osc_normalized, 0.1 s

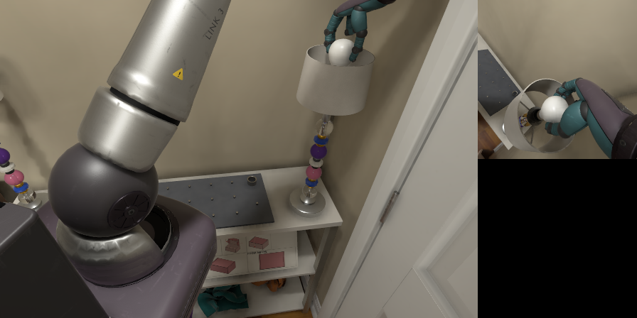R 598 -249 539, 0 1 -100, 69 72 0, 51, tips 16 12 124, 24 78 125, 6 78 125, -10 43 56, -22 42 50. Base. Camera -117 -219 765, 74 23 -64, 30 -95 0

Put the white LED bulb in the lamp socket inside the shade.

[0.000, 0.000, 0.000, 0.000, 0.000, 0.000, 0.24, 0.000, 0.000, 0.000, 0.000, 0.000, 0.000, 0.000, 0.000, 0.000, 0.000, 0.000, 0.000, 0.000, 0.000, 0.000, 0.000, 0.000, 0.000]
